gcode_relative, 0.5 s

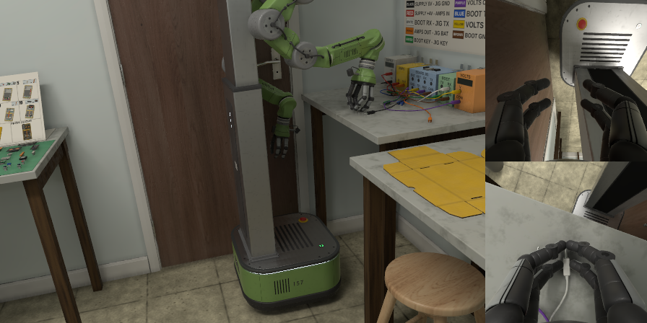R 298 -175 872, -31 -12 -94, -37 93 0, 0, tips 18 -6 146, 18 7 146, -18 12 147, -18 -12 147. L 55 192 600, -25 0 -97, 0 -100 0, 50, tips 18 33 146, 18 -33 146, -18 -33 146, -18 33 146. Base. Camera -407 -1714 1305, 14 93 -35, 98 -19 -10

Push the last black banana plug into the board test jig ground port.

T1 G91 G1 X0.0 Y0.0 Z0.0 A0.0 B0.0 C0.0 S28.9
T1 M100 (thumb) 0.0 -17.9 2.3
T1 M100 (index) 0.0 17.8 2.3
T1 M100 (middle) 0.0 17.5 2.4
T1 M100 (ring) 0.0 -18.1 2.5
T2 G91 G1 X0.0 Y0.0 Z0.0 A0.0 B0.0 C0.0 S50.4
